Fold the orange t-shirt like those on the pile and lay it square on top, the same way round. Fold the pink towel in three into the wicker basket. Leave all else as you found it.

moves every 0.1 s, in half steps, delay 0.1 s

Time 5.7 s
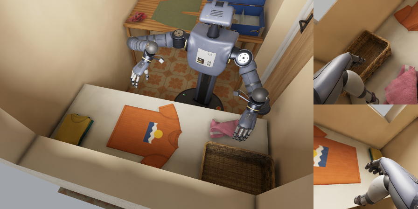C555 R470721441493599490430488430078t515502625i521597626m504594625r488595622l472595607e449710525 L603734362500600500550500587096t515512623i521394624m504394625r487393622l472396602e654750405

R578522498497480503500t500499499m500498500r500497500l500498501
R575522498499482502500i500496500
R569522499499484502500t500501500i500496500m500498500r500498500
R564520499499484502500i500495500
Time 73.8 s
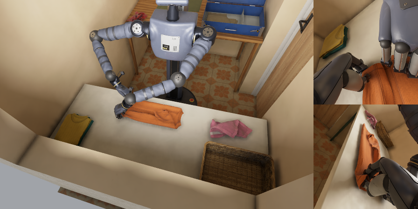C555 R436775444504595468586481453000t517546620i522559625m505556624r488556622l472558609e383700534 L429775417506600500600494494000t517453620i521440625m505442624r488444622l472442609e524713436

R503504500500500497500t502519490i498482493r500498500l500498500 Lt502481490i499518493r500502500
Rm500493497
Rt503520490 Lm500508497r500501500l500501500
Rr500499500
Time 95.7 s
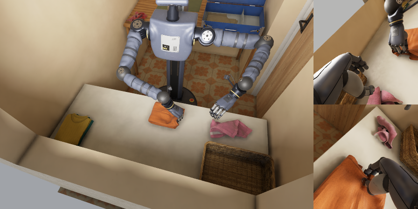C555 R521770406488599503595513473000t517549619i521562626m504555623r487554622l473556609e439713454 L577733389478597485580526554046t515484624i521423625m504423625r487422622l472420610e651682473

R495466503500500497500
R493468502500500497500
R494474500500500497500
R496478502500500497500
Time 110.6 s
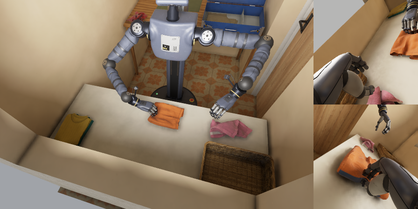C555 R484774418541590487586457473000t517546621i523561626m503560625r487556622l472556610e404732496 L577733390478597485580526554046t515484624i521423625m504423625r487422622l472420610e651682473

R504484498
R504474498r501498499l500499500
R504468498e491480492
R504464498
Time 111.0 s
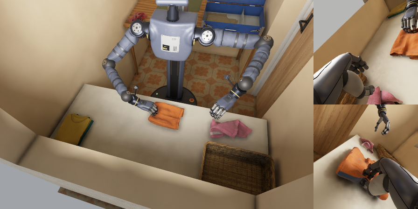C555 R484771418541591488586457473000t517546621i523561626m503560625r487555622l472556610e403731495 L577733389478597485580526554046t515484624i521423625m504423625r487422622l472420610e651682473

R504462498
R504462498m501490496
R505464497
R505470497
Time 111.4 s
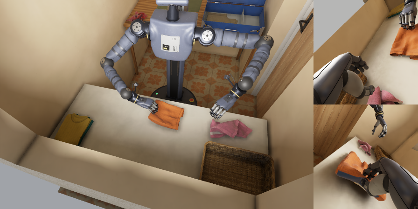C555 R485763417541591488586458473000t517546621i523561626m503559625r488555621l472555610e401726493 L577733389478597485580526554046t515484624i521423625m504423625r487422622l472420610e651682473

R504476498t502522489r500499500
R502484501
hold
R500500500i497480492r500499500
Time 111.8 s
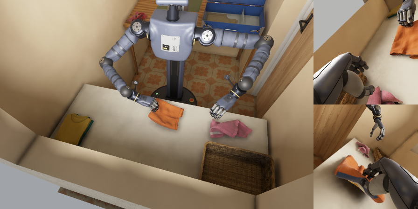C555 R486758417541591487586458473000t517546621i523561626m503559626r488554622l472555610e401725492 L577733389478597485580526554046t515484624i521423625m504423625r487422622l472420610e651682473

Rm501489495l500499500
Ri497479492
Rt502522488r500499500
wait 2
R506490500500500503500r500499500
R511480496500500506500
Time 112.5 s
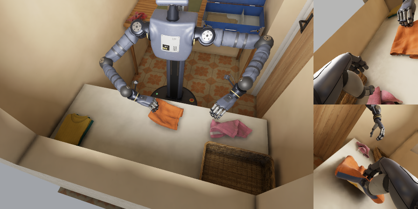C555 R486758417541591488586457473000t517546621i521561626m504559626r488553622l472554610e401725492 L577733389478597485580526554046t515484624i521423625m504423625r487422622l472420610e651682473

R515472495500500506500
R518468494502500504500
R520466496502500507500
R521464494503500508500t503523488
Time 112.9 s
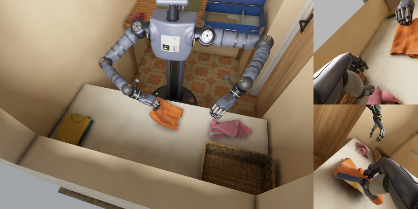C555 R489753416537592488588461472000t517546621i521561626m504559626r488553622l472554610e401722488 L577733389478597485580526554046t515484624i521423625m504423625r487422622l472420610e651682473

R525462492502500507500e507470464
R529460493502500507500
R531460492502500510500
R532460490504500511500
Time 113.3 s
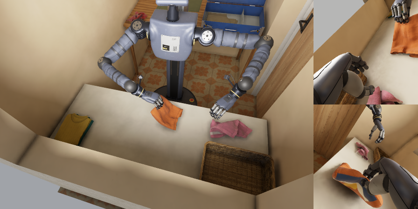C555 R494745415532594490590466472000t517546621i521561626m504559626r488553622l472554610e403716481 L577733389478597485580526554046t515484624i521423625m504423625r487422622l472420610e651682473

R536460489504500511500
R540462487502500513500
R543464487504500514500
R542462488504502514500
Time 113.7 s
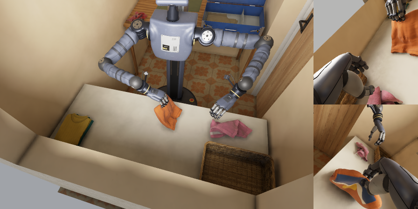C555 R502737412524597493592475471000t517546621i521561626m504559626r488553622l472554610e408709471 L577733389478597485580526554046t515484624i521423625m504423625r487422622l472420610e651682473

R536460491502502513500
R531460492502502513500
R525460492504502511500
R521458494504504511500
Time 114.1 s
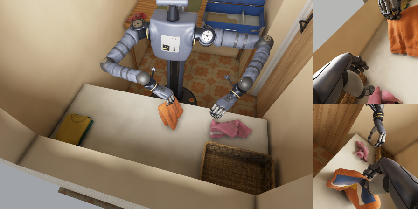C555 R509729410514599495594486469000t517546621i521561626m504559626r488553622l472554610e416701462 L577733389478597485580526554046t515484624i521423625m504423625r487422622l472420610e651682473

R517458496504504511500
R515458497503504508500e521458481
R513460498503502508500e519456484
R510462498503502508500e520464486
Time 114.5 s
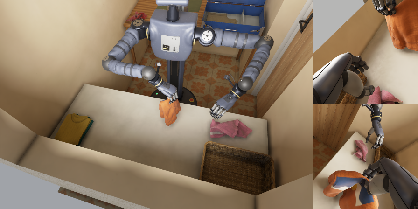C555 R513720409506600498594494466000t517546621i521561626m504559626r488553622l472554610e421692456 L577733389478597485580526554046t515484624i521423625m504423625r487422622l472420610e651682473

R507466498502504507500e518470489
R504472498500504506500
R502484501
hold
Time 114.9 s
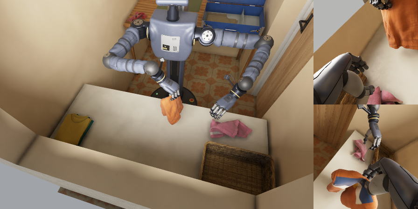C555 R514713408500600500593499464000t517546621i521561626m504559626r488553622l472554610e425685454 L577733389478597485580526554046t515484624i521423625m504423625r487422622l472420610e651682473

hold
hold
hold
hold
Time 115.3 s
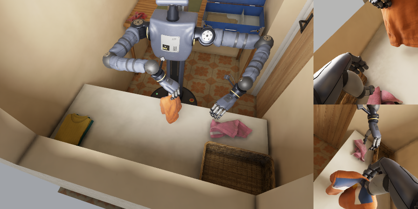C555 R515712408500600500593500464000t516546621i521561626m504559626r488553622l472554610e425685454 L577733389478597485580526554046t515484624i521423625m504423625r487422622l472420610e651682473

hold
hold
hold
hold
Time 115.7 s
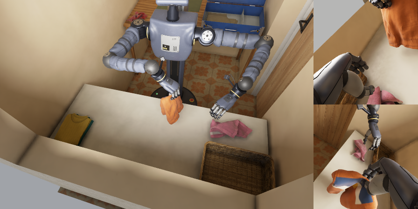C555 R515712408500600500593500464000t517546621i521561626m504559626r488553622l472554610e425685454 L577733389478597485580526554046t515484624i521423625m504423625r487422622l472420610e651682473

hold
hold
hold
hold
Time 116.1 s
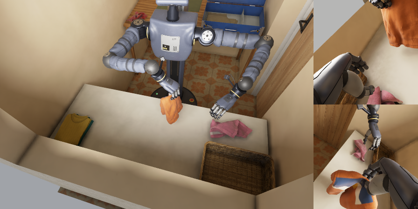C555 R515712408500600500593500464000t516546621i521561626m504559626r488553622l472554610e425685454 L577733389478597485580526554046t515484624i521423625m504423625r487422622l472420610e651682473

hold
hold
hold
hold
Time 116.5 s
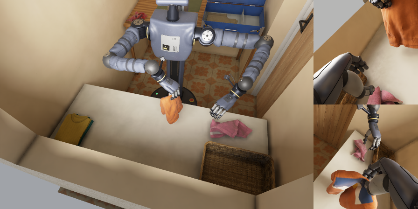C555 R515712408500600500593500464000t516546621i521561626m504559626r488553622l472554610e425685454 L577733389478597485580526554046t515484624i521423625m504423625r487422622l472420610e651682473

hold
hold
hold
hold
